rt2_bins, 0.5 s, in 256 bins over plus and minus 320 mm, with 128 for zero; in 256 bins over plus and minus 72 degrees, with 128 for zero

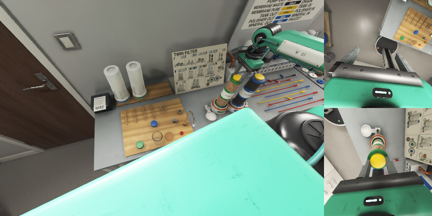R 391 -611 295, -1 0 -100, 98 -20 -1, 44. L 403 298 549, 0 0 -100, 0 -100 0, 110. Base. Head -25 57. Camera 116 -31 750, 49 -24 -84, -43 -90 0

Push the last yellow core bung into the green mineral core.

0 128 128 128 128 128 128 117 128 128 128 128 128 128 0 128 128 128 128 128
